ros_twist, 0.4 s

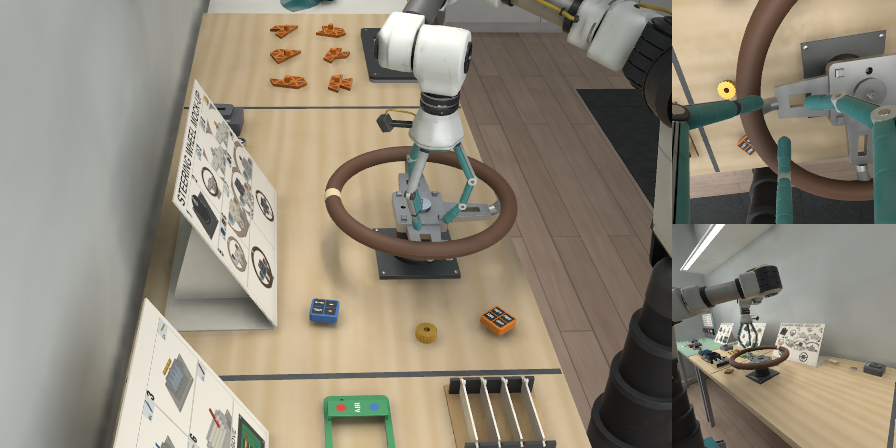R 412 -125 172, 0 -1 -100, -64 -77 1, 49, tips 0 -31 199, 27 16 199, -27 16 199. Base. Camera 674 1003 957, -8 -81 -58, -100 8 2

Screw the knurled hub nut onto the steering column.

twist: {linear: {x: 0.014, y: 0.187, z: -0.067}, angular: {x: 0.03, y: 0.00, z: 1.12}}
gripper: {position: 0.049}
thumb: {thumb_x: 0.000, thumb_y: 0.000, thumb_z: 0.000}
index: {index_x: 0.000, index_y: 0.000, index_z: 0.000}
middle: {middle_x: 0.000, middle_y: 0.000, middle_z: 0.000}
cmd_vel: {linear: {x: 0.000, y: 0.000}, angular: {z: 0.000}}
